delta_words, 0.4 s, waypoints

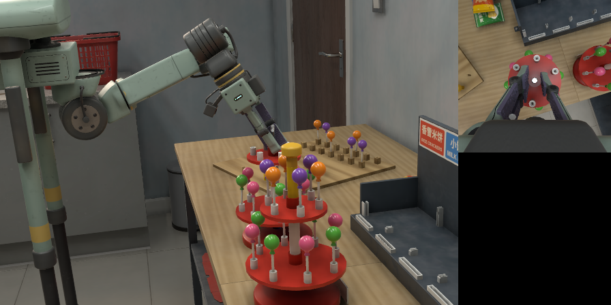R 70 330 1188, 50 86 -7, -13 0 -99, 21. Base. Camera 544, -2 28 96, 100 6 0

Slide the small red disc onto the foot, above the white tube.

R left 1 down 16 tipaway 0 close 21 B500500500
